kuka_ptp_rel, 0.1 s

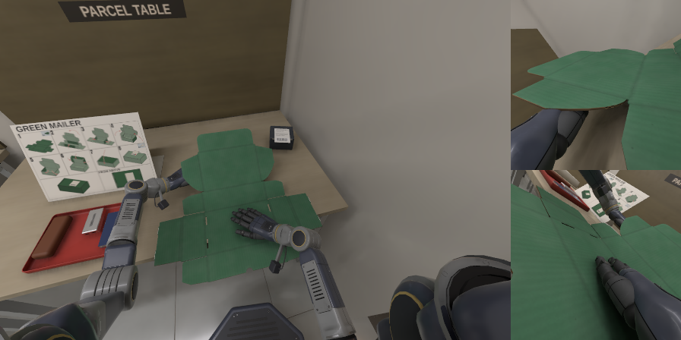R joints 22 -13 -26 103 38 -56 -60, 396 -36 774, 19 20 -96, 63 73 28, 34, tips 55 104 74, 27 147 92, 5 158 95, -18 148 92, -40 123 85. L joints 30 39 -26 46 86 -64 -84, 629 179 822, 27 -45 -85, -55 65 -52, 29, tips 55 -104 74, 27 -144 97, 4 -153 102, -17 -145 97, -40 -123 85. Torso joints 587. Base. Head -6 47. Camera 111 -8 1448, 68 -8 -73, -11 -99 0

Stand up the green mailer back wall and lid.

R: GRIP(18.6)
L: PTP_REL {A1 1.72, A2 -1.72, A3 -1.26, A4 6.20, A5 -3.18, A6 -0.98, A7 3.96}
L: GRIP(28.7)
